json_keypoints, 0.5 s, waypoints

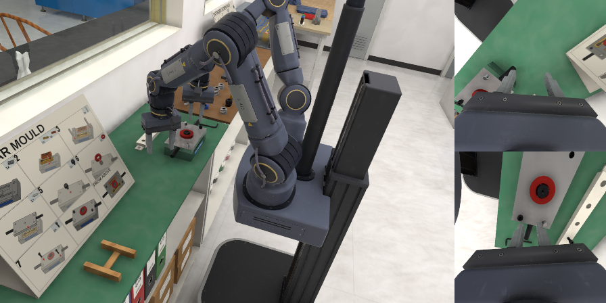R 389 -97 89, 1 0 -100, 93 36 1, 26. L 421 135 87, 0 0 -100, 71 71 0, 61. Base. Camera 45 984 724, 16 -81 -56, -95 -27 13
{"right": {"points": [387.1, -97.0, 208.8, 367.4, -105.0, 88.5, 410.0, -88.5, 89.1]}, "left": {"points": [420.7, 135.4, 206.5, 449.7, 163.9, 86.6, 392.4, 106.9, 86.5]}, "base": [0.0, 0.0, 0.000]}

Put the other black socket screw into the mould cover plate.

{"right": {"points": [497.3, -125.7, 208.0, 490.2, -149.0, 87.9, 505.1, -101.6, 88.1]}, "left": {"points": [421.0, 135.2, 206.4, 450.0, 163.7, 86.5, 392.7, 106.7, 86.3]}, "base": [0.0, 0.1, 0.000]}
